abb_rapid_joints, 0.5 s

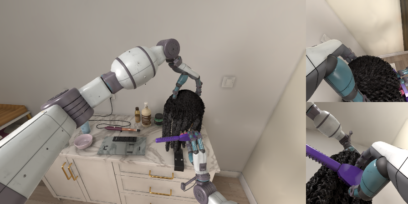R joints 25 32 -40 95 47 60 -23, 680 -135 256, 93 26 26, -25 -8 96, 53, tips 21 20 153, 30 93 155, 5 93 155. L joints 96 17 -63 75 85 -76 -12, 785 -109 461, 0 0 -100, -39 92 0, 119, tips 23 13 150, 30 -128 154, 6 -130 154. Torso joints 544. Base. Head 6 29. Camera 149 8 751, 87 9 -48, 10 -100 0
T_ROB_R: MoveAbsJ [25.4,31.8,-39.8,94.6,47.2,60.1,-23.2], vmax, fine, tool0;
T_ROB_R: g_MoveTo 53.0;
T_ROB_R: Set_thumb [21.3,19.7,153.2];
T_ROB_R: Set_index [30.1,92.8,154.7];
T_ROB_R: Set_middle [5.3,93.3,154.8];
T_ROB_L: MoveAbsJ [96.3,16.9,-63.3,75.1,84.7,-76.0,-12.0], vmax, fine, tool0;
T_ROB_L: g_MoveTo 119.0;
T_ROB_L: Set_thumb [22.9,13.2,150.4];
T_ROB_L: Set_index [29.6,-127.7,154.1];
T_ROB_L: Set_middle [6.1,-130.0,154.3];
Set_torso [544.2];
Set_base [0.0,0.0,0.0];
Set_head [5.6,28.5];

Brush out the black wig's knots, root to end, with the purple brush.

T_ROB_R: MoveAbsJ [20.7,32.3,-40.6,92.1,52.4,50.2,-25.4], vmax, fine, tool0;
T_ROB_R: g_MoveTo 38.4;
T_ROB_R: Set_thumb [26.5,70.2,137.1];
T_ROB_R: Set_index [29.4,58.4,144.7];
T_ROB_R: Set_middle [6.0,73.1,148.9];
T_ROB_L: MoveAbsJ [95.9,17.1,-63.5,75.4,84.4,-75.8,-11.9], vmax, fine, tool0;
T_ROB_L: g_MoveTo 107.1;
T_ROB_L: Set_thumb [25.2,9.0,151.5];
T_ROB_L: Set_index [28.9,-112.4,157.2];
T_ROB_L: Set_middle [6.1,-129.0,155.3];
Set_torso [543.2];
Set_base [0.1,0.0,0.0];
